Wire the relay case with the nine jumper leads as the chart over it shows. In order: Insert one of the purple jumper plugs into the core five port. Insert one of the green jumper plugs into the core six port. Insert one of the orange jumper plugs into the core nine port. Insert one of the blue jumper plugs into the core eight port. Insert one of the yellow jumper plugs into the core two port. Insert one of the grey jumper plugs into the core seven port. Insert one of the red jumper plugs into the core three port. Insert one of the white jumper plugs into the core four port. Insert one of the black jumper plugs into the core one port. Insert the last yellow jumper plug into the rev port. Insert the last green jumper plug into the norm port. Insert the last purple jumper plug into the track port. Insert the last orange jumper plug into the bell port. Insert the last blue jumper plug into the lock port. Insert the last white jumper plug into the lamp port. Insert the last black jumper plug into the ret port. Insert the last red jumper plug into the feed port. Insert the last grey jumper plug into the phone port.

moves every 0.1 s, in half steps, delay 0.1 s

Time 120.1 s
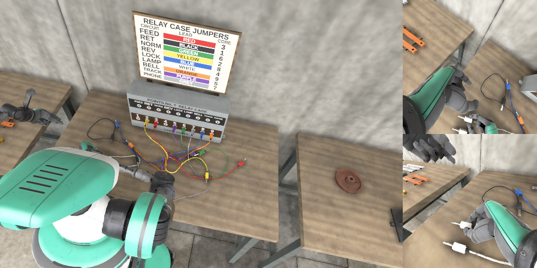C553 R377790419436577496495502600002t515535623i516559624m506544565r490541558l479540552e490756367 L358759444573568510554452430027t515483625i515424625m507457574r490460566l479461559e308698343

R553460511474528503500
R555468513472528503500m500501499r499501499l500501499
R557474514472528505500
R557474512472528505500
R557476512473530507500
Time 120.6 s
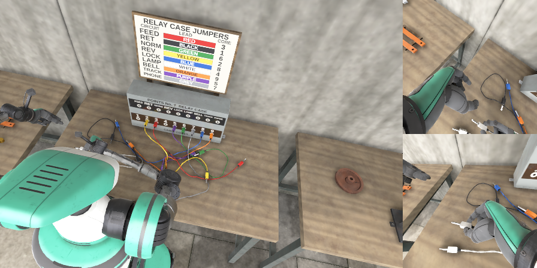C553 R389782422433574494516522596002t515535623i516559624m506545563r490542556l478542551e496755367 L358759444573568510554452430027t515483625i515424625m507457574r490460566l479461559e308698343

R557474512475530509500e526496497
R557476512475528509500
R557474510475528510500
R557476510476528512500
R559476510476528514500
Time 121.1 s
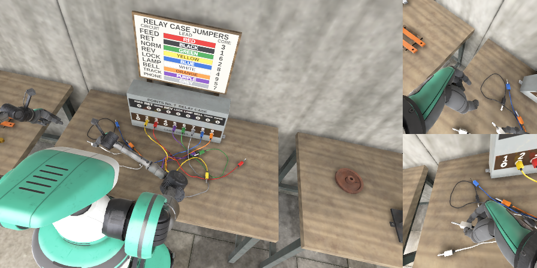C553 R403775425426567496537545581002t515535623i516559624m506545563r490542556l478542551e502754366 L358759444573568510554452430027t515483625i515424625m507457574r490460566l479461559e308698343

R559478512476528514500
R559482512476530514500
R559486510478530516500
R559488512481530518500e531506482
R559492512481528518500
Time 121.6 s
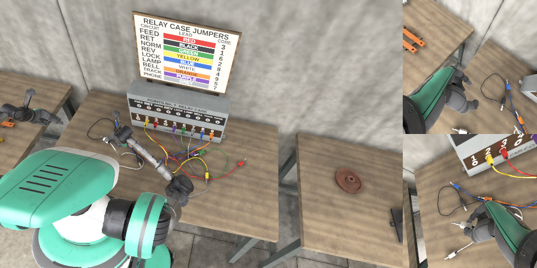C553 R418770428418557504548565559002t515535623i516559624m506545563r490542556l478542551e508757362 L358759444573568510554452430027t515483625i515424625m507457574r490460566l479461559e308698343

R561496511481528518500
R563500511481528520500
R561504511481530520500
R561508511483530521500
R561510513483530521500
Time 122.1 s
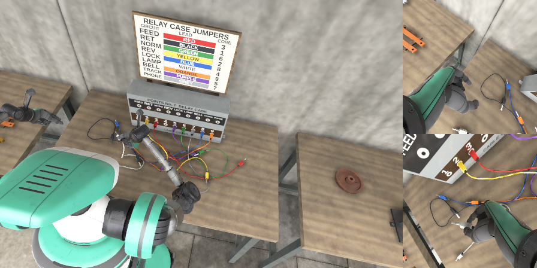C553 R434768432412544517548581533002t515535623i516560624m506545563r490542556l478542551e516760356 L358759444573568510554452430027t515483625i515424625m507457574r490460566l479461559e308698343

R561512513485528521500
R561512511486528523500
R561512511488530523500
R559512512488530523500
R559512512490530524500
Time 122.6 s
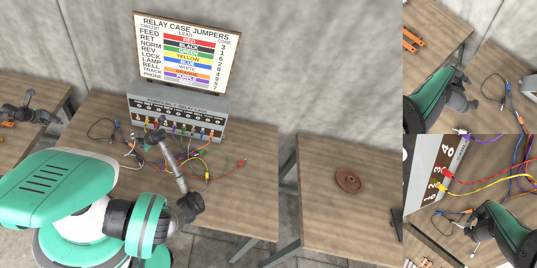C553 R449771436412530535536593511002t515535623i516560624m506545563r490542556l478542551e521764347 L358759444573568510554452430027t515483625i515424625m507457574r490460566l479461559e308698343

R559514510492530526500e519512460
R559512510494532525500
R557512510494530525500
R557512510494530525500
R555514513496530525500
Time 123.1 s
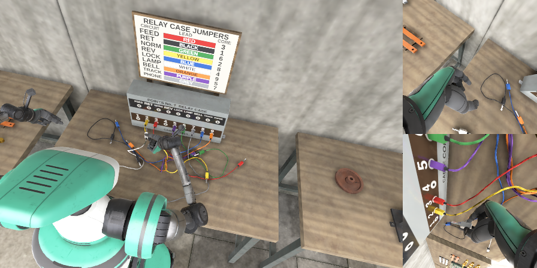C553 R464773439419515557515599496002t515535623i516560624m506545563r490542556l478542551e525767336 L358759444573568510554452430027t515483625i515424625m507457574r490460566l479461559e308698343

R555514514498530525500
R552518519500528522500
R544526531499522518500
R534534541500516512500
R519530539501508506500
